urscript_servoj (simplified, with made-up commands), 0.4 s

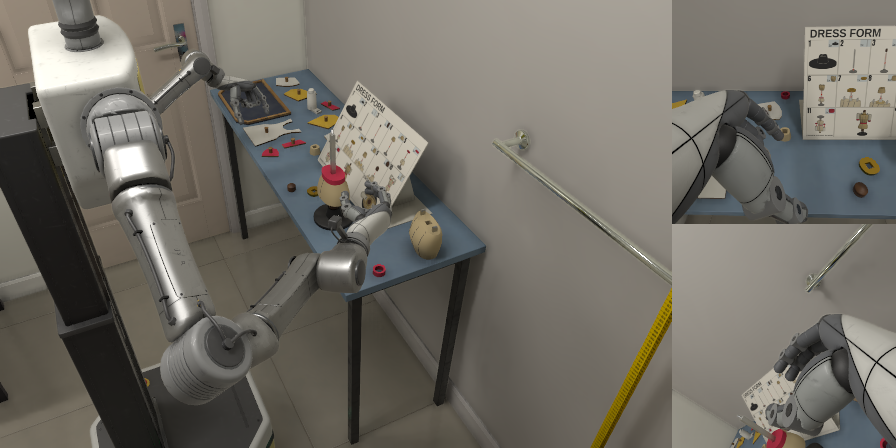R joints -3 67 -33 123 37 14 99, 502 -235 1160, 10 99 -3, 99 -10 4, 37, tips 14 24 134, 26 77 135, 7 77 135, -11 43 71. L joints -8 25 24 119 50 -76 23, 483 458 1005, 15 -51 -85, -95 -31 2, 53, tips 11 -3 134, 17 -98 135, 7 -47 80, -11 -43 71. Torso joints 911. Base. Camera 45 -1137 1916, 31 70 -64, 91 -42 -1
right: servoj([-0.0515, 1.1683, -0.5814, 2.1518, 0.6463, 0.2526, 1.7329])
right: rq_move(165)
right: set_thumb([0.014, 0.024, 0.134])
right: set_index([0.026, 0.077, 0.135])
right: set_middle([0.007, 0.077, 0.135])
right: set_ring([-0.011, 0.043, 0.071])
left: servoj([-0.1336, 0.4414, 0.4112, 2.0708, 0.8756, -1.3253, 0.3993])
left: rq_move(125)
left: set_thumb([0.011, -0.003, 0.134])
left: set_index([0.017, -0.098, 0.135])
left: set_middle([0.007, -0.047, 0.080])
left: set_ring([-0.011, -0.043, 0.071])
set_torso([0.911])
set_base([0.000, 0.000, 0.0000])

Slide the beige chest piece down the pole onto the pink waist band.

right: rq_move(24)
right: set_thumb([0.009, -0.009, 0.134])
right: set_index([0.025, 0.111, 0.136])
right: set_middle([0.006, 0.105, 0.137])
right: set_ring([-0.014, 0.079, 0.129])
left: rq_move(124)
left: set_thumb([0.011, -0.004, 0.134])
set_base([0.000, 0.000, 0.0002])
